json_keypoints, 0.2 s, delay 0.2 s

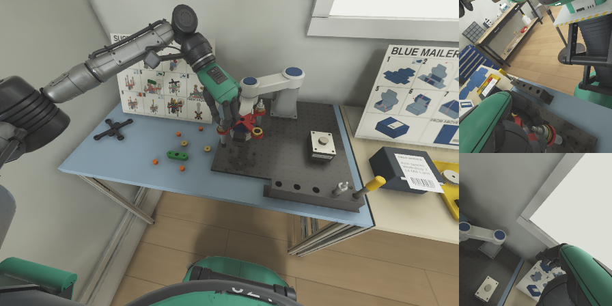R 478 -213 498, 0 -1 -100, 100 0 0, 96, tips 15 -12 123, 21 106 124, 4 106 125, -13 107 122, -28 104 102. L 471 109 169, -1 -2 -100, 51 86 -3, 16, tips 15 -32 124, 24 -65 125, 6 -61 125, -10 -42 56, -22 -42 51. Base. Head 11 45. Camera 139 16 482, 59 14 -80, 19 -98 -3
{"right": {"points": [477.7, -212.4, 618.0, 419.9, -213.0, 497.9, 535.9, -213.0, 498.1], "thumb": [14.9, -12.0, 123.1], "index": [21.1, 105.6, 124.2], "middle": [3.9, 106.3, 125.3], "ring": [-12.5, 106.7, 121.6], "little": [-28.1, 104.4, 102.2]}, "left": {"points": [472.7, 111.6, 289.2, 480.6, 124.2, 168.7, 462.1, 92.9, 169.7], "thumb": [15.1, -31.7, 124.4], "index": [23.9, -64.8, 125.1], "middle": [6.2, -61.3, 125.2], "ring": [-9.8, -41.6, 56.3], "little": [-21.9, -41.8, 51.1]}, "base": [0.0, 0.0, 0.000], "head": [0.194, 0.784]}

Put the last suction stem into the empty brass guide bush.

{"right": {"points": [477.5, -212.3, 618.1, 419.8, -212.9, 498.0, 535.8, -212.9, 498.2]}, "left": {"points": [467.4, 93.3, 331.4, 479.5, 117.3, 210.6, 453.2, 63.0, 212.2], "thumb": [15.0, -18.5, 124.4], "index": [23.9, -77.3, 125.0], "middle": [6.2, -75.6, 125.2], "ring": [-9.8, -40.6, 60.2], "little": [-21.9, -41.2, 54.7]}}
